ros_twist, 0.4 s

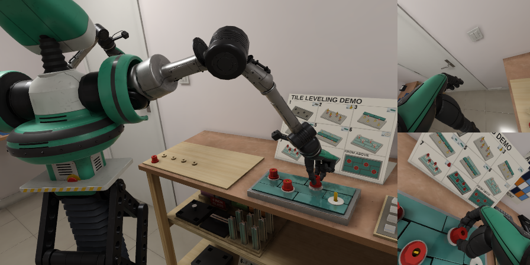R 147 -733 918, 1 -1 -100, 76 -65 2, 19, tips 13 30 124, 25 65 125, 7 63 124, -10 40 60, -21 39 55. L 548 61 1295, 0 0 -100, -100 0 0, 96, tips 15 12 123, 21 -106 124, 4 -106 125, -13 -107 122, -28 -104 102. Base. Camera -705 -555 1412, 92 21 -33, 18 -97 -13

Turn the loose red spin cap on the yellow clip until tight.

right_twist: {linear: {x: -0.004, y: 0.004, z: -0.003}, angular: {x: 0.02, y: 0.01, z: -0.75}}
right_gripper: {position: 0.004}
right_thumb: {thumb_x: 0.002, thumb_y: -0.021, thumb_z: 0.009}
right_index: {index_x: 0.001, index_y: 0.009, index_z: 0.005}
right_middle: {middle_x: -0.002, middle_y: 0.010, middle_z: 0.004}
right_ring: {ring_x: 0.000, ring_y: 0.002, ring_z: -0.003}
right_little: {little_x: -0.001, little_y: 0.002, little_z: -0.003}
left_twist: {linear: {x: 0.000, y: 0.000, z: 0.000}, angular: {x: 0.00, y: 0.00, z: 0.00}}
left_gripper: {position: 0.096}
left_thumb: {thumb_x: 0.000, thumb_y: 0.000, thumb_z: 0.000}
left_index: {index_x: 0.000, index_y: 0.000, index_z: 0.000}
left_middle: {middle_x: 0.000, middle_y: 0.000, middle_z: 0.000}
left_ring: {ring_x: 0.000, ring_y: 0.000, ring_z: 0.000}
left_little: {little_x: 0.000, little_y: 0.000, little_z: 0.000}
cmd_vel: {linear: {x: 0.000, y: 0.000}, angular: {z: 0.000}}
